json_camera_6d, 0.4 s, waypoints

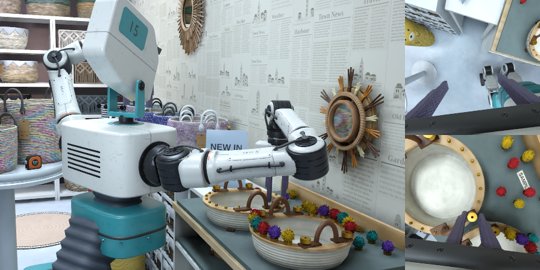R 217 187 1301, -2 99 15, 95 6 -31, 30. L -240 -118 1625, -2 99 14, 70 11 -70, 128. Base. Camera 1274, 2 -99 -14
{"right": {"position": [0.217, 0.187, 1.301], "rotation": [0.319, -0.135, 0.938, 0.948, 0.065, -0.313], "gripper": 0.030}, "left": {"position": [-0.240, -0.118, 1.625], "rotation": [0.711, -0.086, 0.698, 0.703, 0.114, -0.702], "gripper": 0.128}, "base": [0.000, 0.000, 0.000]}

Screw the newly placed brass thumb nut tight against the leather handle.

{"right": {"position": [0.217, 0.187, 1.300], "rotation": [0.318, -0.135, 0.939, 0.948, 0.065, -0.312], "gripper": 0.000}, "left": {"position": [-0.240, -0.118, 1.625], "rotation": [0.711, -0.086, 0.698, 0.703, 0.114, -0.702], "gripper": 0.128}, "base": [0.000, 0.000, 0.000]}
